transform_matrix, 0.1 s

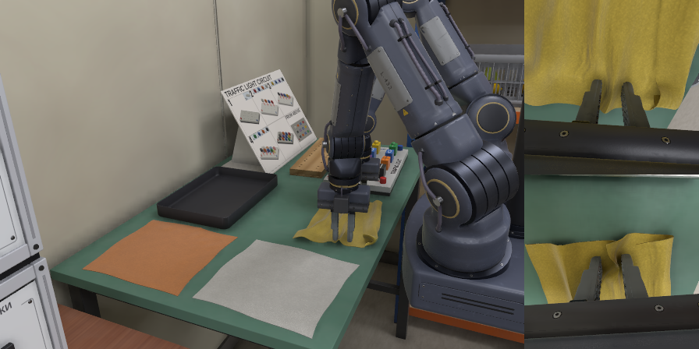R 340 -146 13, 0 0 -100, -99 -15 0, 22. L 318 38 13, 0 0 -100, -99 -16 0, 22. Base. Camera 35 970 550, 43 -83 -37, -89 -45 -4
right matrix: 0.155 -0.988 0.002 0.340 -0.988 -0.155 0.001 -0.146 0.000 -0.002 -1.000 0.013; gripper: 0.022
left matrix: 0.158 -0.987 0.002 0.318 -0.987 -0.158 -0.001 0.038 0.001 -0.001 -1.000 0.013; gripper: 0.022
base: 0.000 0.000 0.000

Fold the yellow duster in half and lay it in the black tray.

right matrix: 0.159 -0.987 -0.001 0.339 -0.987 -0.159 0.001 -0.147 -0.001 0.001 -1.000 0.011
left matrix: 0.158 -0.987 0.000 0.318 -0.987 -0.158 -0.001 0.039 0.001 0.000 -1.000 0.010; gripper: 0.021
